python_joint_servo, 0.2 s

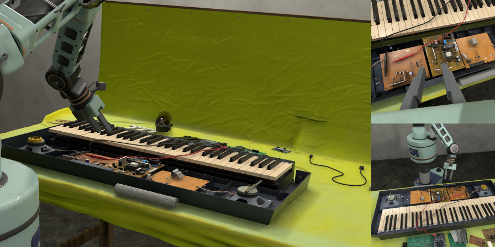R joints -44 58 34 93 83 -47 96, 387 601 886, 55 24 -80, 61 -77 19, 30. Torso joints 169. Camera 128 -1006 1315, 29 93 -23, 96 -29 6
arm.servo_j([-0.770, 1.012, 0.596, 1.619, 1.450, -0.820, 1.668])
arm.gripper.move(0.030)
torso.move(0.169)

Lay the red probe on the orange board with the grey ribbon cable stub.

arm.servo_j([-0.885, 1.119, 0.569, 1.443, 1.491, -0.958, 1.812])
